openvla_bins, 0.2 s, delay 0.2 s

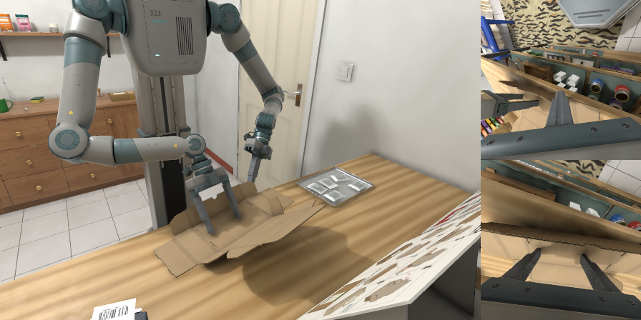R -51 196 832, 38 93 -1, 73 -29 62, 99. L 37 93 1008, -25 95 -17, 59 29 76, 0. Base. Camera 567, 2 -89 -45

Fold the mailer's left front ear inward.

128 128 128 128 128 128 198 113 134 105 128 128 128 0 128 128 128
